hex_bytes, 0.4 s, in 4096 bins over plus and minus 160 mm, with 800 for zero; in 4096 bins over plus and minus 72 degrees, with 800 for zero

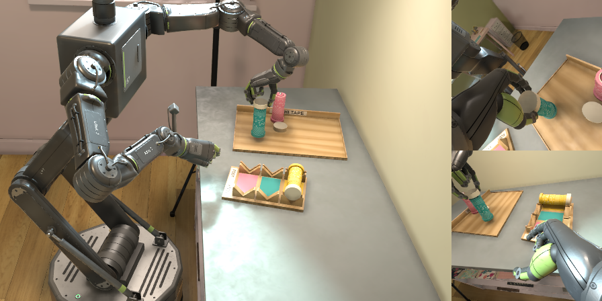R -14 986 1445, 8 70 71, 99 0 -12, 43, tips 15 7 124, 15 86 125, 6 44 74, -10 40 66, -22 39 60. L 172 924 1680, 0 100 0, 93 0 -37, 43, tips 14 -17 124, 23 -74 125, 6 -76 125, -10 -43 56, -22 -41 51. Base. Camera 1081, 3 56 83, 100 -5 0

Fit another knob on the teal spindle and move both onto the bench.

85187592C80287A8028D38008008008008008008008008008008008008008008004E85F07997F97FB63DB5A800800800800800800800800800800800800800800800800800800
